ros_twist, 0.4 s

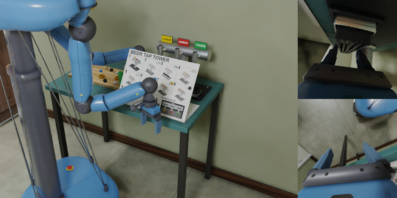R 290 -401 27, 1 -1 -100, 0 100 -1, 94. L 637 -122 60, 26 -74 -62, 94 33 0, 57. Base. Camera -593 -1433 969, 56 66 -50, 76 -65 -1

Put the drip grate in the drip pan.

right_twist: {linear: {x: 0.000, y: 0.000, z: 0.000}, angular: {x: 0.00, y: 0.00, z: 0.00}}
right_gripper: {position: 0.094}
left_twist: {linear: {x: -0.003, y: 0.006, z: -0.027}, angular: {x: -0.01, y: -0.01, z: 0.00}}
left_gripper: {position: 0.047}
cmd_vel: {linear: {x: 0.000, y: 0.000}, angular: {z: 0.000}}
